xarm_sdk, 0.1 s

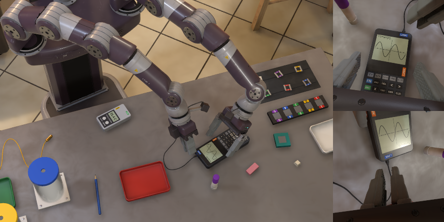R 613 143 48, 47 6 -88, 87 10 48, 14. L 640 246 43, 19 -61 -77, -98 -15 -12, 94. Camera 1293 -354 1695, -44 26 -86, 47 88 2
right.set_servo_cartesian([613.2, 143.0, 47.7, 151.5, -0.1, 96.5])
right.set_gripper_position(128)
left.set_servo_cartesian([639.6, 246.1, 43.2, -171.2, -38.5, -86.9])
left.set_gripper_position(850)

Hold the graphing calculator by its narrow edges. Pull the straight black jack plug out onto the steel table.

right.set_servo_cartesian([619.7, 144.1, 34.1, 151.2, -0.4, 96.5])
left.set_servo_cartesian([640.7, 243.7, 30.7, -171.1, -38.5, -86.9])
